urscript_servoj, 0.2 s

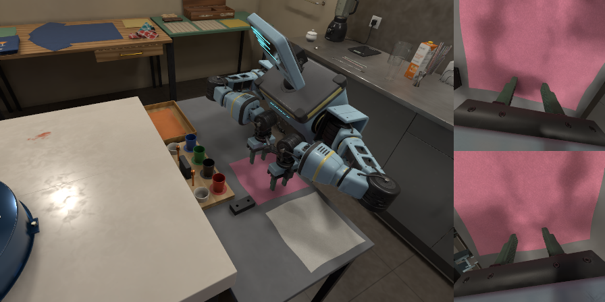R joints 131 -5 -90 103 95 -89 17, 350 104 818, 0 -1 -100, 100 1 0, 51. L joints 132 69 -90 141 96 -92 -18, 358 271 817, -1 0 -100, -100 -1 1, 49. Torso joints 262. Base. Camera 934 790 1604, -40 -65 -65, -88 47 7
servoj([2.2937, -0.0803, -1.5633, 1.8062, 1.6646, -1.5570, 0.3040]) # right
rq_move(138) # right
servoj([2.2952, 1.2041, -1.5665, 2.4560, 1.6721, -1.6110, -0.3112]) # left
rq_move(142) # left
set_torso([0.262])
set_base([0.000, 0.000, 0.0000])

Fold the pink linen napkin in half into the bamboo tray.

servoj([2.2886, -0.0804, -1.5682, 1.8067, 1.6587, -1.5537, 0.3047]) # right
servoj([2.2900, 1.2043, -1.5689, 2.4567, 1.6653, -1.6078, -0.3111]) # left
set_base([0.000, 0.000, -0.0001])
